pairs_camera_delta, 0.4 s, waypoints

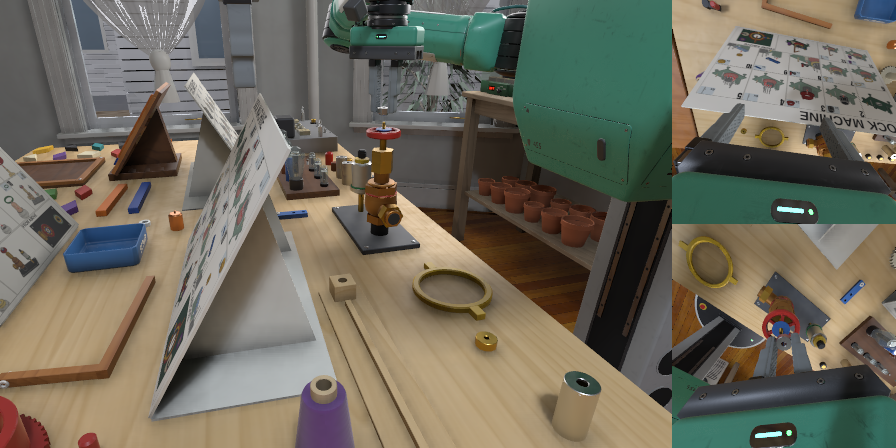R 82 -203 721, 0 92 40, -89 -18 42, 19. L -102 -168 467, 0 92 39, -20 -38 90, 104. Base. Camera 344, 0 -92 -40

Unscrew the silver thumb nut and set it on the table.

R: position x=-5 y=+0 z=+108 rotation rx=-0.4 ry=+7.2 rz=+2.9 grip=-19 | L: position x=+86 y=-26 z=+110 rotation rx=+0.0 ry=+0.0 rz=-0.1 grip=-30 | base forward=+0 left=+0 turn_left=+0.0
